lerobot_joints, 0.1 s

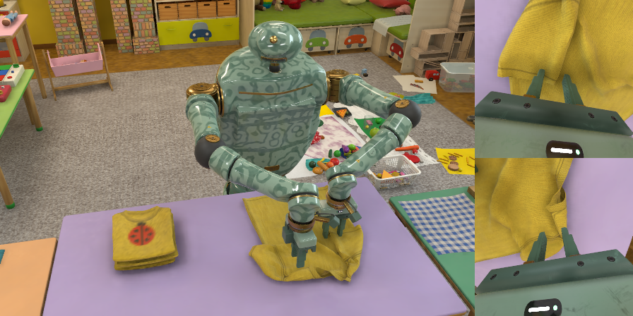R joints 107 11 -98 58 125 -100 -12, 653 -79 804, 0 0 -100, 100 0 0, 30. L joints 115 19 -116 94 119 -78 90, 540 79 757, 0 0 -100, -5 -100 0, 36. Torso joints 169. Base. Camera 1423 -425 1683, -81 19 -55, 23 97 -1
{"right_j1.pos": 107.2, "right_j2.pos": 10.6, "right_j3.pos": -98.2, "right_j4.pos": 58.1, "right_j5.pos": 125.2, "right_j6.pos": -99.6, "right_j7.pos": -11.9, "right_grip.pos": 28, "left_j1.pos": 114.9, "left_j2.pos": 19.4, "left_j3.pos": -116.0, "left_j4.pos": 93.7, "left_j5.pos": 118.8, "left_j6.pos": -78.4, "left_j7.pos": 90.4, "left_grip.pos": 33, "t1.pos": 168.9, "forward.pos": 0.0, "left.pos": 0.0, "turn_left.pos": 0.0}

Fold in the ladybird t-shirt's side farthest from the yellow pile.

{"right_j1.pos": 107.2, "right_j2.pos": 10.6, "right_j3.pos": -98.2, "right_j4.pos": 58.1, "right_j5.pos": 125.2, "right_j6.pos": -99.6, "right_j7.pos": -11.9, "right_grip.pos": 28, "left_j1.pos": 115.1, "left_j2.pos": 19.6, "left_j3.pos": -116.0, "left_j4.pos": 93.7, "left_j5.pos": 119.0, "left_j6.pos": -78.5, "left_j7.pos": 90.7, "left_grip.pos": 0, "t1.pos": 168.8, "forward.pos": 0.0, "left.pos": 0.0, "turn_left.pos": 0.0}
